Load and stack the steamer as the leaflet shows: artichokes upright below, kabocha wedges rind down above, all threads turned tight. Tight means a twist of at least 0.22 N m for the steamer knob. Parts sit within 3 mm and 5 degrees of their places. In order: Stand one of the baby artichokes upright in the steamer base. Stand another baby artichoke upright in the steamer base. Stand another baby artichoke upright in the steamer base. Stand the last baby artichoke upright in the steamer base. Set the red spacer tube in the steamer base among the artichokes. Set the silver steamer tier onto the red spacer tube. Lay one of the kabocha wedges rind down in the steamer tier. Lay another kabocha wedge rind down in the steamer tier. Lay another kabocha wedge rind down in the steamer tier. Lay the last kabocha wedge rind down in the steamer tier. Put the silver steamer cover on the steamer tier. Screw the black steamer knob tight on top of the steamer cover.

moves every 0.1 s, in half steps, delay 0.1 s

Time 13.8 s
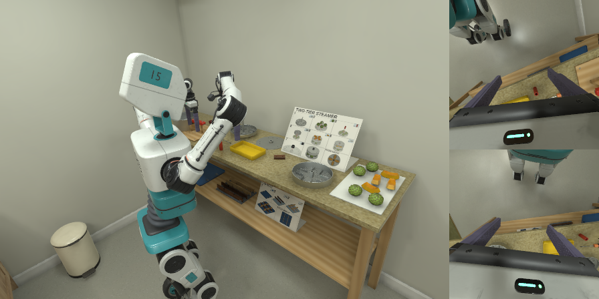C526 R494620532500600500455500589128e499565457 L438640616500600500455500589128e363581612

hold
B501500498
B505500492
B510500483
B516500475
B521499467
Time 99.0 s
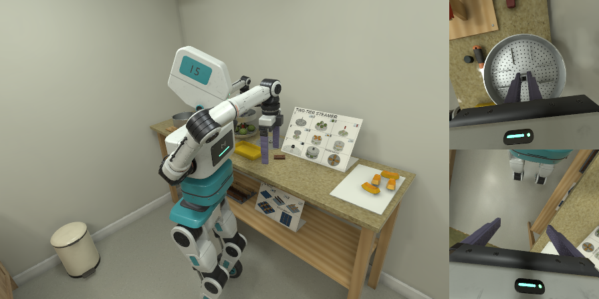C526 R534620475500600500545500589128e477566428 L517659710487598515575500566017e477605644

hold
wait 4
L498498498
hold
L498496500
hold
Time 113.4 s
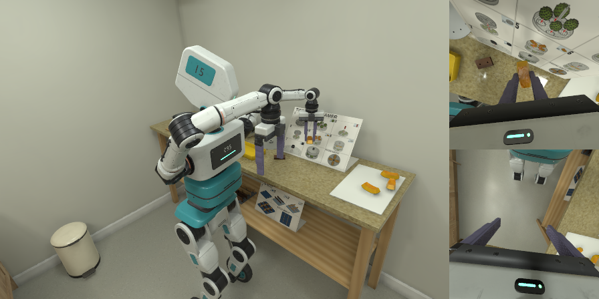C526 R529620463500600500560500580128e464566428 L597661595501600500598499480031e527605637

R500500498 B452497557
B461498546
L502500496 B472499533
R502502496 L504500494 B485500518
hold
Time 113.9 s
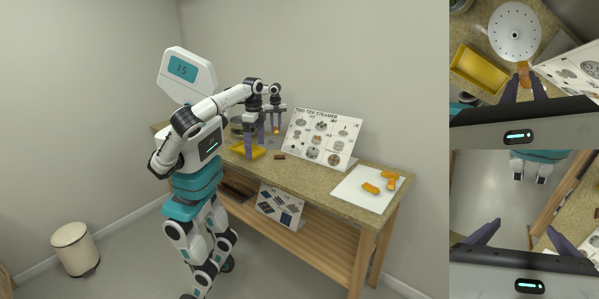C526 R519620489500600500544500590128e463565441 L563661631501600500600499498031e492605657

R504502494
hold
hold
hold
hold
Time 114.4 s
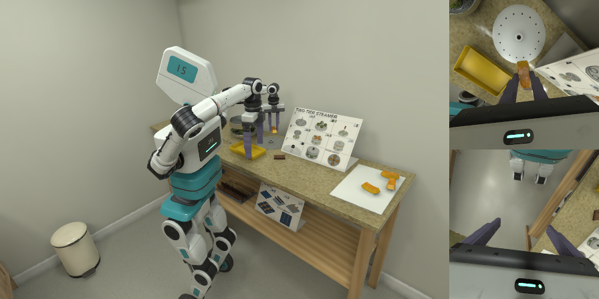C526 R519620489500600500544500590128e463566440 L563661631501600500600499498031e493605656

hold
L478494502500496500500
L452486509500492500500
L431480534500484500500
L417478562500478502500
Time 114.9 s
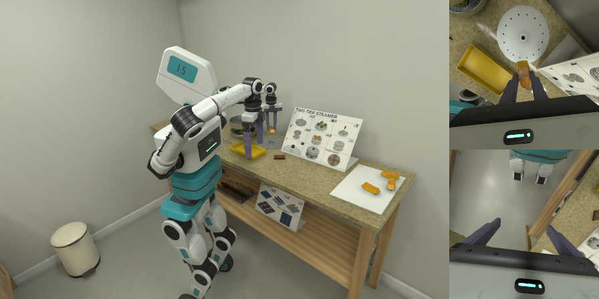C526 R519620489500600500544500590128e463566441 L556659632501600501600499503031e482600657

L420480586498476502500
L428484602500474502500
L436488609500474502500
L443490611502476500500
L447492615502476500500
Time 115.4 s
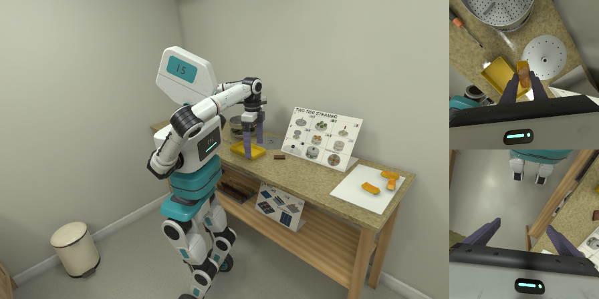C526 R519620489500600500544500590128e463566440 L536654658501600499596500527031e460597654

L447492617502476502500
L447492615502476502500
L449492615502474502500
L449492615502474502500
L449494615502476502500
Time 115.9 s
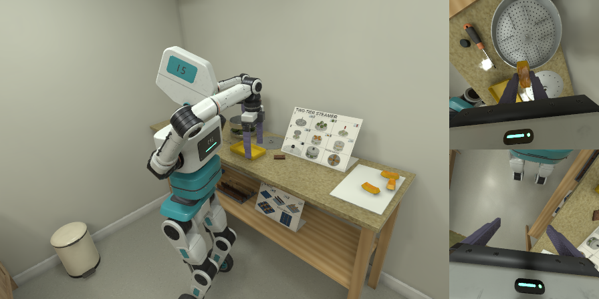C526 R519620489500600500544500590128e463566440 L521652690500600499587501549031e457598654

L451496615504476500500
L454500607504478500500
L464506583504484502500
L477512557502488502500
L491508530
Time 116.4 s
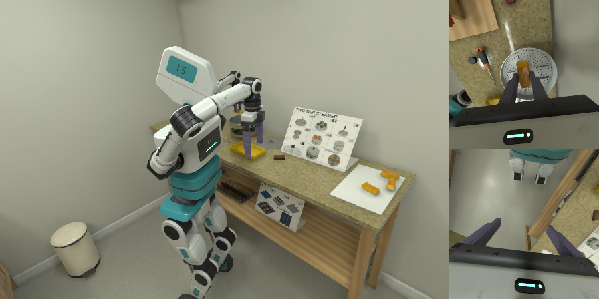C526 R519620489500600500544500590128e463566440 L508653717501600499576500565031e468601657

hold
hold
L502500498502500500500
L502500500
hold
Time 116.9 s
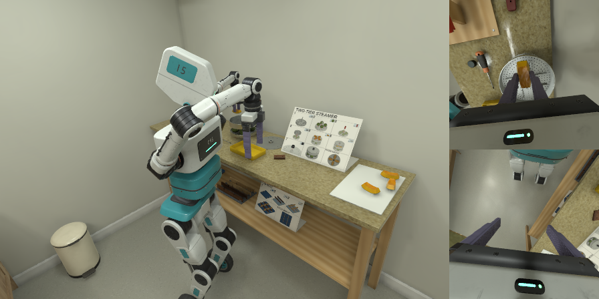C526 R519620489500600500544500590128e463566441 L508653719500600500575500566031e468601657

hold
hold
hold
L502500498
hold
hold
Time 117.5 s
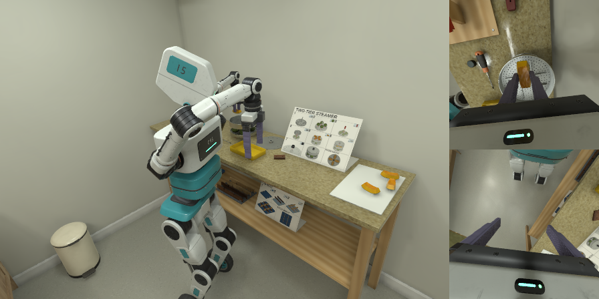C526 R519620489500600500544500590128e463566441 L508653719500600500575500566031e468601657

hold
L500526500
L500554500
L500570502
L500570500e488526506
L502552498
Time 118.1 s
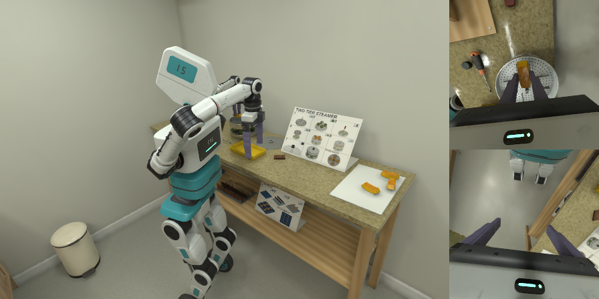C526 R519620489500600500544500590128e463566441 L508665719500600500575500566031e465607658

L500530500
L500514500
hold
hold
hold
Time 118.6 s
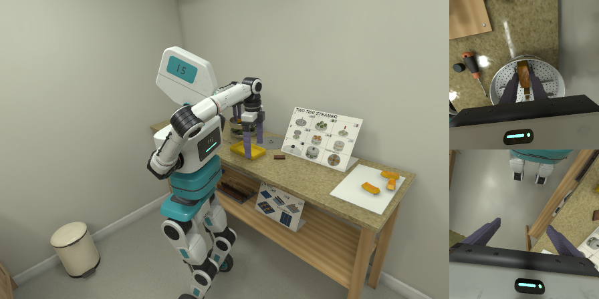C526 R519620489500600500544500590128e463566441 L508672719500600500575500566031e464609658

L500498500500500500525
hold
L500500500
hold
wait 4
L500474500
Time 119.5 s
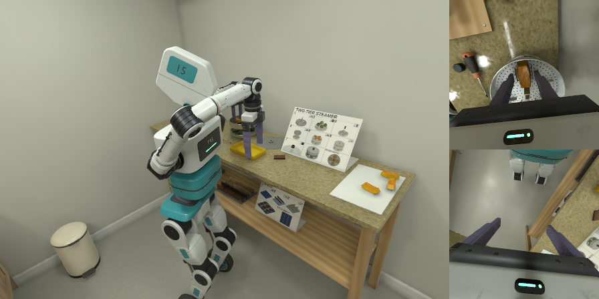C526 R519620489500600500544500590128e463566441 L508672719500600500575500566056e464609658

L502448496
L512426480500496500500
L525418459498494500500
L540438431498492500500
L556464407500490500500e474470487
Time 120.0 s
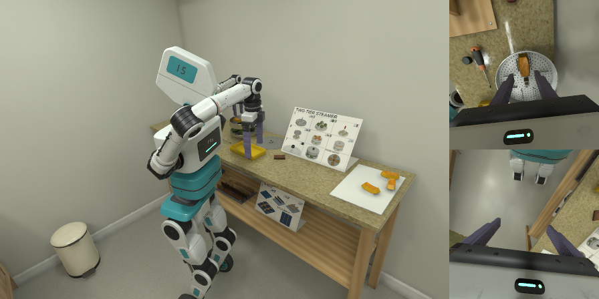C526 R519620489500600500544500590128e463566441 L512655713500600500573500569056e463600656

L564478393500488500500e482472488
L565484386498488500500
L567486386496488500500
L567486388496486500500
L571488388498486500500
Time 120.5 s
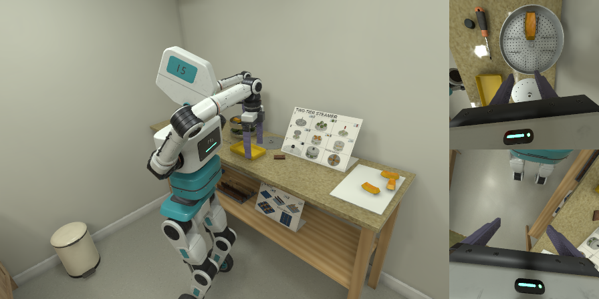C526 R519620489500600500544500590128e463566441 L530649683499600501564500576056e463594654

L576488390498488500500
L578490392496488498500
L578492394496488498500e564488499
L578496396498488500500e572486494
L574500400498488500500e576496494
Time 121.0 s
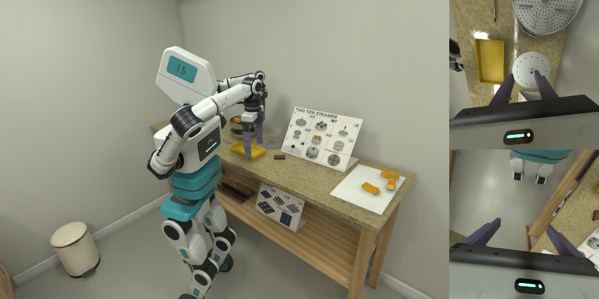C526 R519620489500600500544500590128e463565441 L550646654499600501555500584056e479590653

L560502423498490498500
L541500447498494498500
L521500474
L508500492
hold
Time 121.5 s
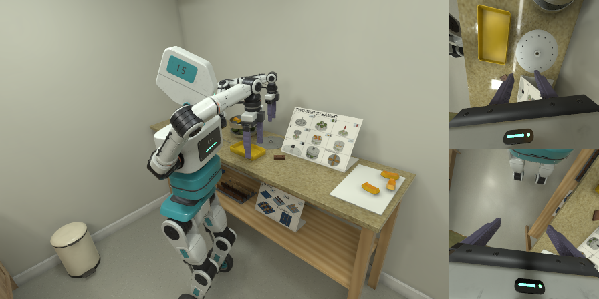C526 R519620489500600500544500590128e463566441 L562646638499600500549500587056e490591652

L500500500
B501500499
B506500494
B516500484
B527499473
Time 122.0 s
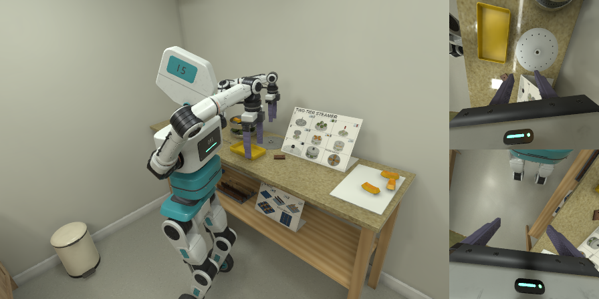C526 R519620487500600500545500589128e463566439 L565646636500600500551500586056e495591650

L506502494 B538499462
R502502496 B547498453
B554497445
L502500498 B559497440
R500500496 B562497436
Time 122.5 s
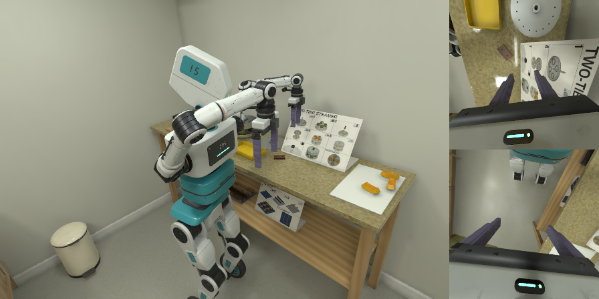C526 R531620461500600500560500580128e467565421 L602646600500600500565501576056e539591623

B563496435
B563496435
B561496438
B557497442
B550497448
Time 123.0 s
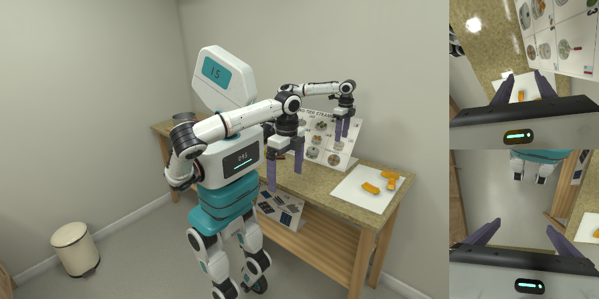C526 R540620420500600500578500563128e468566399 L642646538499600500582500558056e586591577

B542498456
B533499466
L498498504 B523500477
R500500504 B512500488
R500498506 L498498506
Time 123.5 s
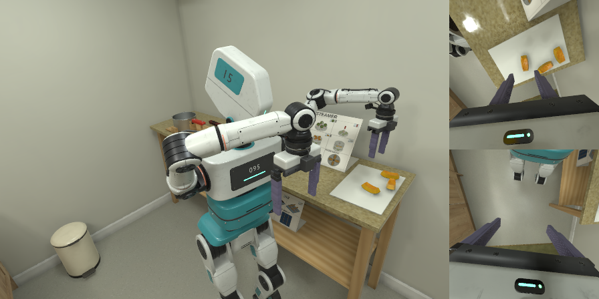C526 R540620398500600501586500552128e466566388 L658646500499600501589500546056e604591551

hold
hold
hold
hold
L500522504
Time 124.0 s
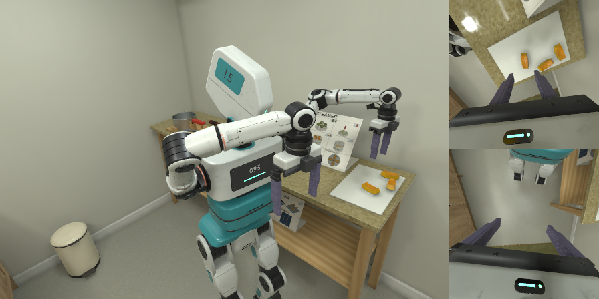C526 R540620398500600500586500552128e466566388 L657646501500600500589500546056e604591552

L500546506
L500564504
L500576502
L500582502
L500582502
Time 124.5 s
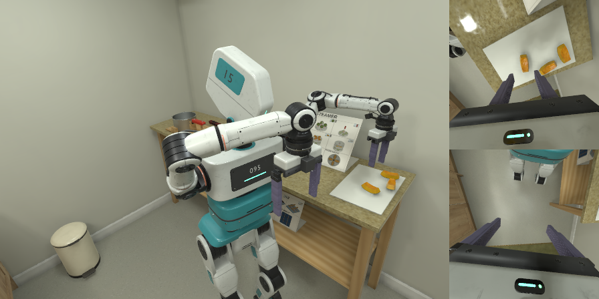C526 R540620398500600500586500552128e466566388 L657662502500600500589500546056e604595554

L500582502
L500582500500498498500
L500578500
L500572500500500500500
L500556500
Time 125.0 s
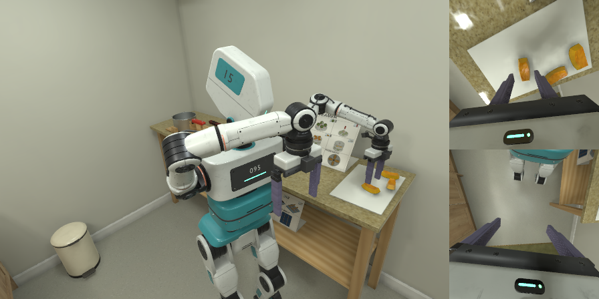C526 R540620398500600500586500552128e466566388 L657684502500600500588500547056e607599553

L500536500
L500516500
hold
hold
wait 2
L498500502
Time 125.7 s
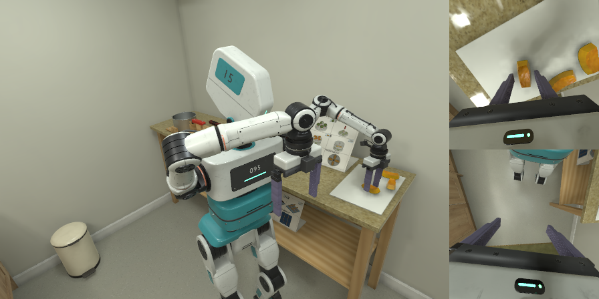C526 R540620398500600500586500552128e466566388 L657691502500600500588500547056e608600553

L498500504
hold
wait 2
L500500500500500500460
L500500500500500500460
L500500500500500500460
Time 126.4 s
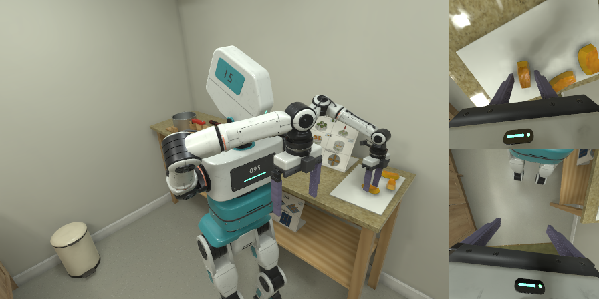C526 R540620398500600500586500552128e466566388 L657691502500600500588500547056e607599553

hold
L500500500500500500466
hold
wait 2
L500474500
L500446500
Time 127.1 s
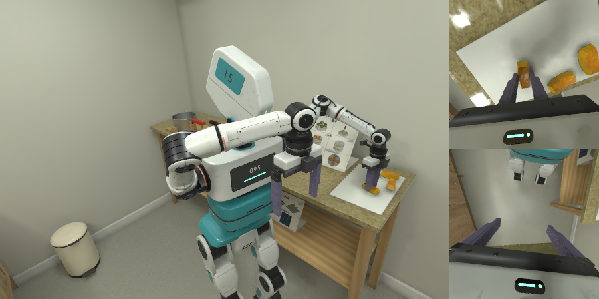C526 R540620398500600500586500552128e466566388 L657690502500600500588500547031e607599553

L498414502
L498388502
L496376506500498500500
L494380514500494500500
L489404524500488502500
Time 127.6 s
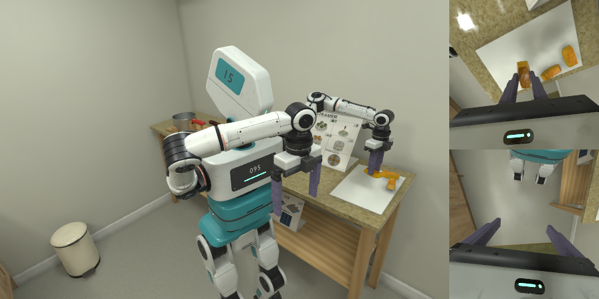C526 R540620398500600500586500552128e466566388 L657662503501600500588499548031e601593555

L485434536500484502500
L481460544500480500500
L481478546500480500500
L489492528500488502500
L496498510
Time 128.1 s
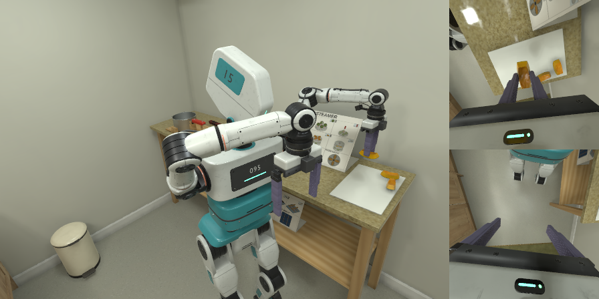C526 R540620398500600500586500552128e466566388 L652649514500600499579500561031e592589560

hold
hold
B499500501
B494500504
B485500511
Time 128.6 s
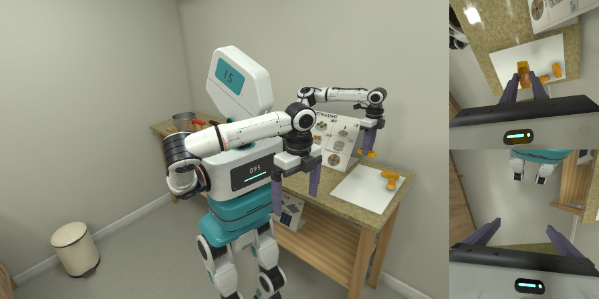C526 R540620398500600500586500552128e466566389 L652649515500600500579500562031e592589561

B475499519
B466499527
R498498504 L498498504500498498500 B457499533
B449499539
B443498543
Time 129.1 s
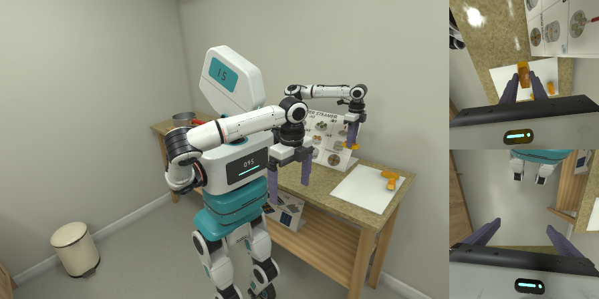C526 R538620418500600500580500560128e465566403 L638649544500600500572500570031e571589588

B439497547
B436497550
R500500500 L498500500 B435497551
B435497550
B437497549
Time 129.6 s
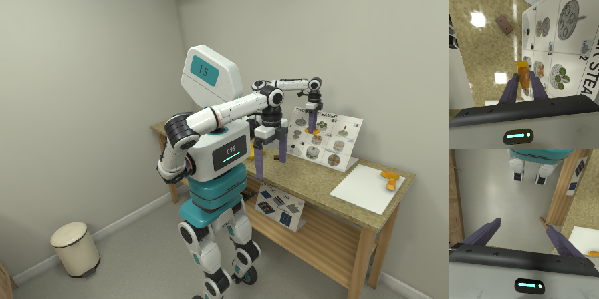C526 R528620456500600500568500574128e460565427 L602649599500600500557500582031e527589629

B440497547
B444497543
B450498538
B458499533
B467499526
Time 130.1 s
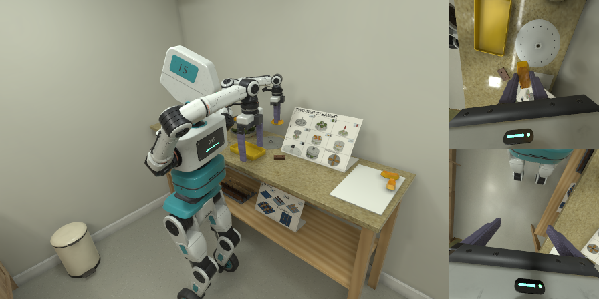C526 R513620487500600500554500584128e451565446 L562649640500600500543500590031e486589656

B477499519
R502502496 B486500511
R502502496 L504500496
hold
R502500498
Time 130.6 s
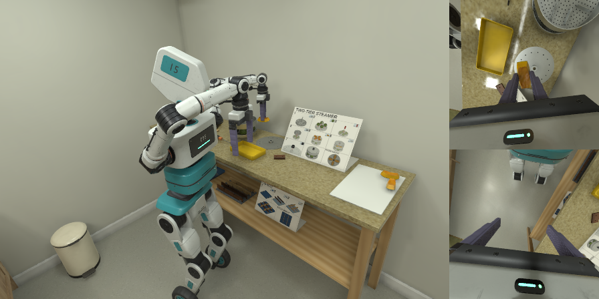C526 R508620495500600500550500587128e449565450 L550649650500600500538500592031e476589661

hold
hold
hold
hold
L490498518500490500500
